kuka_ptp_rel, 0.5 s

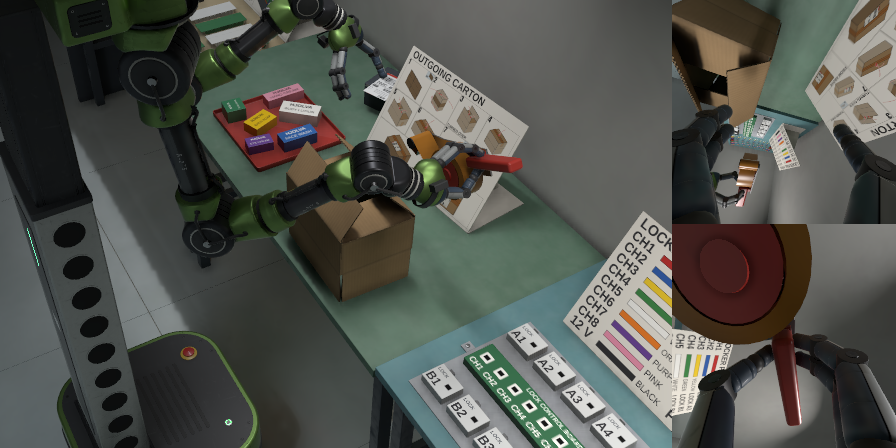R joints 34 3 122 13 -71 -48, 604 -443 424, 100 5 -1, -2 47 88, 15, tips 0 -16 144, 12 16 145, -12 17 146. L joints -17 20 108 2 -79 -134, 613 -18 351, 11 -55 -83, 96 27 -5, 111, tips 0 65 145, 12 -64 147, -12 -64 147. Torso joints 739. Base. Camera -299 -1438 1513, 37 62 -69, 86 -50 1

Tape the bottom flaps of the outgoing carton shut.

R: PTP_REL {A1 0.01, A2 0.45, A3 -0.90, A4 0.03, A5 0.24, A6 -0.07}
R: GRIP(0.5)
R: SET_middle({middle_x 0.0, middle_y -0.8, middle_z -1.1})
L: PTP_REL {A1 -0.18, A2 0.43, A3 -0.97, A4 -0.17, A5 0.36, A6 0.09}
L: GRIP(111.6)
SET_base({forward -88.3, left 74.7, turn_left -11.44})
